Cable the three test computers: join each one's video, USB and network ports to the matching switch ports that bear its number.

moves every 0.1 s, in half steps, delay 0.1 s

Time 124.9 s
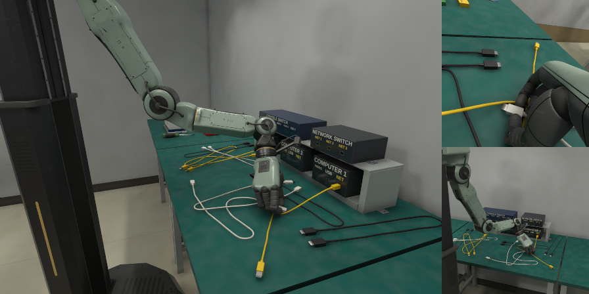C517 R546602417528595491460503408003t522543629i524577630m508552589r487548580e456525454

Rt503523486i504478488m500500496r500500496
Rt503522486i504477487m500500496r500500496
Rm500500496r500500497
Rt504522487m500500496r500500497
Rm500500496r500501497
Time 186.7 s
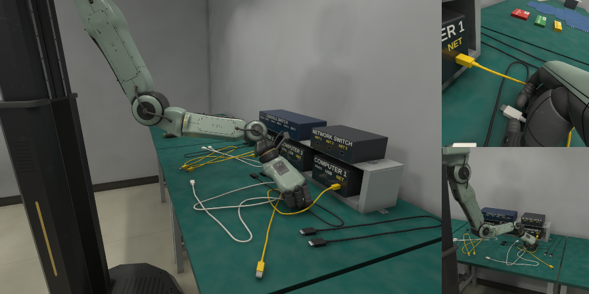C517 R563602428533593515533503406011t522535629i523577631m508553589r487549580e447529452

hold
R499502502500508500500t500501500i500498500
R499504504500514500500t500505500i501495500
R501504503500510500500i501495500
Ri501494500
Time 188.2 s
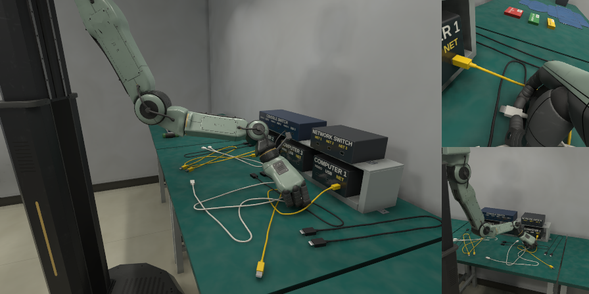C517 R563603428534593513527503404001t521542627i525570630m508553581r487549573e449528453

hold
Rm500501497r500501497
hold
hold
R500498500r499501499
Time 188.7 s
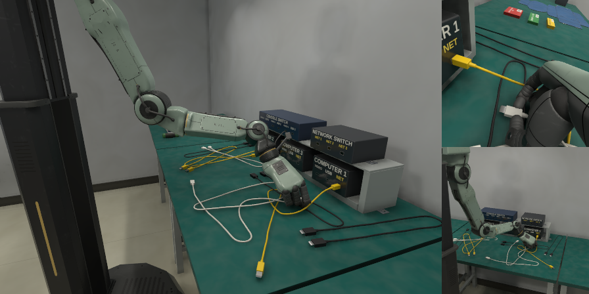C517 R563603428534593512526503404001t520542628i525570630m508554576r487550568e449528453

R498486499
R499470502t506524487i505476485r500501499
R517460513499504497500t505520490i504479488m500501498r500501498
R535458526498506495500t505516492i503483490m500501497r500501498
R550468538498506493500t504514493i503485491m500501498
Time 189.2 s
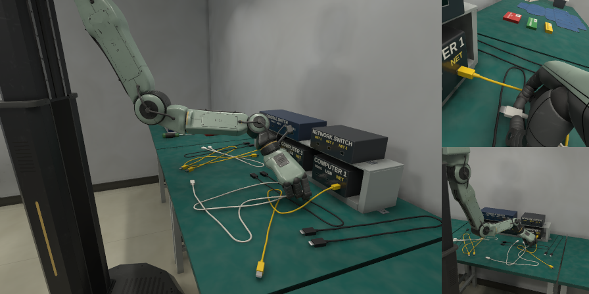C517 R565596430536593511525502403001t520542628i524569631m508554575r486552566e448528453

R557480542499508491500t504512495i502487493m500500501
R553490534498506493500r500500501
R546494525499504496500
R534498517
R524502511t503515493i503484491
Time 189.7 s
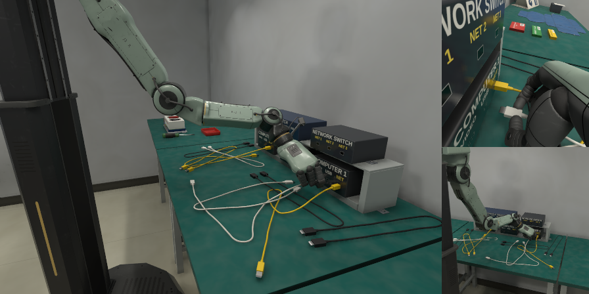C517 R580592439542591508519500402002t520541628i524569631m508555575r486552567e461522457

R513502505t503512495i503487493
R504500501
hold
hold
R500500500500502500500
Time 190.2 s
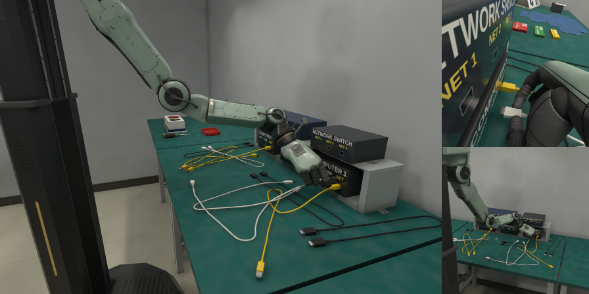C517 R582592440542591508520500402002t520541628i526569631m508555575r486552567e466519458

R503500499502504501500
R504500499502504501500
R504500499502504501500
hold
hold
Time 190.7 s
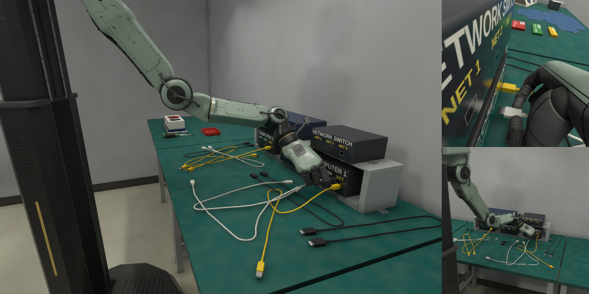C517 R583592439541591508516502401002t520541628i526569631m508555575r486552567e467518458

hold
Ri500488494m500499501
Rt504509496i500490495
Rt503508497i500491496
Rt502507497i501492496
Rt502506498i501493496
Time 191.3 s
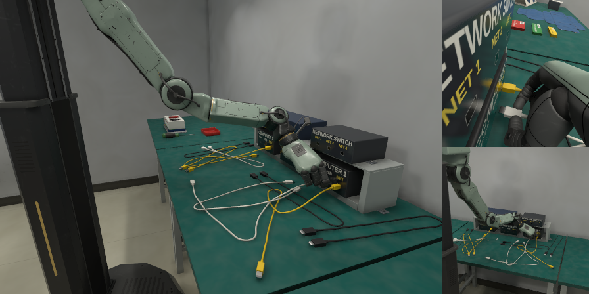C517 R583592439541591508516502401002t521541628i524570632m508554576r486552567e468518458

hold
Rr500499501
Rt502511495i502489494m500500501r500499502
Rt502513494i503487493r500499501
hold
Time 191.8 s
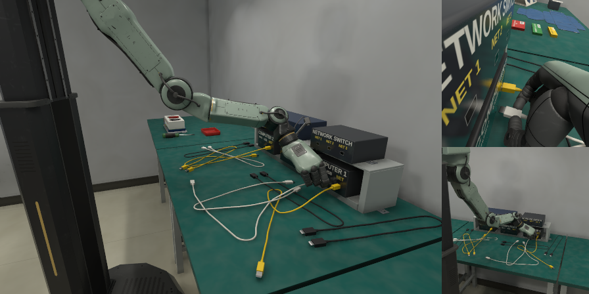C517 R583592439541591508516502401002t521540628i524569631m508554576r486552568e468518458

Rm500500499r500500499
hold
hold
Rt502511496i500489494
Rt502509497i500491495
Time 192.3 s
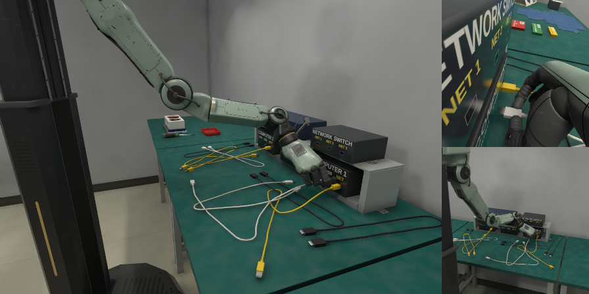C517 R583592439541591508516502401002t521541628i526569631m508554576r486551567e468518458

Rt502508497
Rt502507497i501492496
Ri501493496
Rt502507498
Rt502506498i501494497
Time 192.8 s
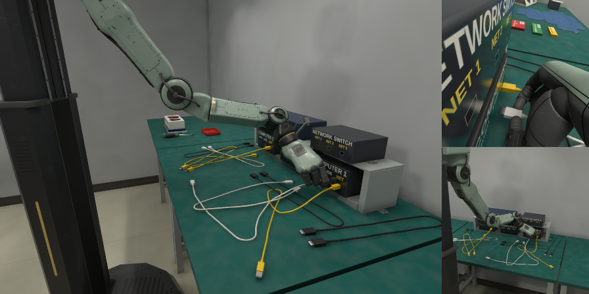C517 R583592439541591508516502401002t520540628i524569631m508554576r486551567e468518458

Rt503509496i502491495m500500501r500500501
Rt503513494i503487493
hold
hold
Rm500500499r500500499
